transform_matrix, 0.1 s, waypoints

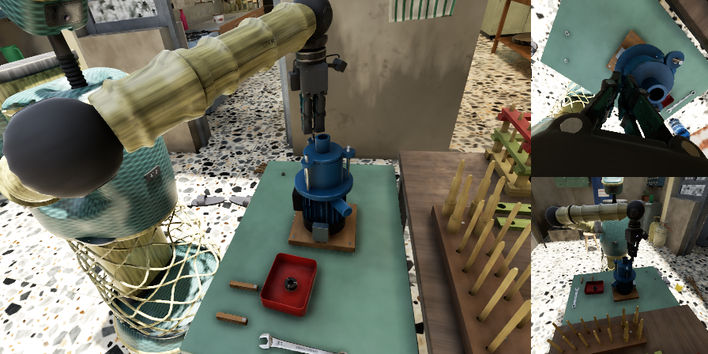R 678 124 287, -1 0 -100, 51 -86 0, 8. Camera 891 -493 597, -42 71 -57, 89 43 -13
matrix: 0.860 0.510 -0.007 0.678 0.510 -0.860 0.001 0.124 -0.006 -0.005 -1.000 0.287; gripper: 0.008

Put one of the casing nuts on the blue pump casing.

matrix: 0.862 0.506 -0.005 0.678 0.506 -0.862 0.001 0.125 -0.004 -0.004 -1.000 0.285; gripper: 0.000
